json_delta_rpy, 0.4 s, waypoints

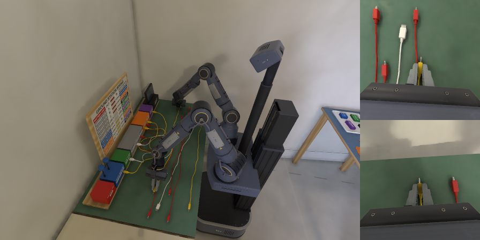R 453 -456 16, 2 -57 -82, -100 -3 0, 10. L 451 327 17, 3 42 -91, 100 -9 -1, 10. Base. Camera 252 860 988, 11 -76 -65, -98 -18 4

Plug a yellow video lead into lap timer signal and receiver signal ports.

{"right": {"position": {"x": -0.6, "y": -0.6, "z": 0.1}, "rotation": {"roll": 0.1, "pitch": 0.2, "yaw": 0.1}, "grip": 0.00}, "left": {"position": {"x": 2.4, "y": 0.8, "z": -2.3}, "rotation": {"roll": -0.3, "pitch": -0.5, "yaw": 0.1}, "grip": 0.00}, "base": {"forward": 0.2, "left": -0.1, "turn_left": 0.0}}
